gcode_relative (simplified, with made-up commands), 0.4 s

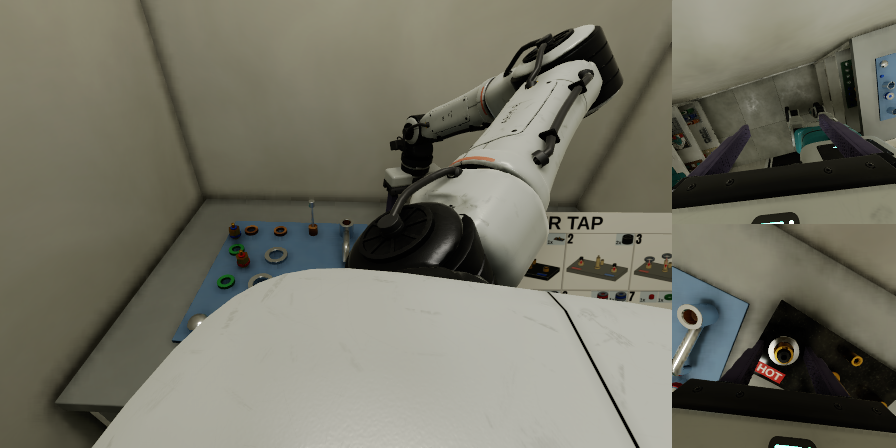R 21 -729 918, 0 0 -100, -90 -43 0, 74. L 316 198 1378, 0 0 -100, 0 -100 0, 128. Base. Head -79 37. Camera 86 -86 1389, 15 -79 -60, -98 -18 0

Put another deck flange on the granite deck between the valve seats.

T1 G91 G1 X-0.1 Y1.1 Z20.9 A0.0 B0.0 C-0.5 S74.3
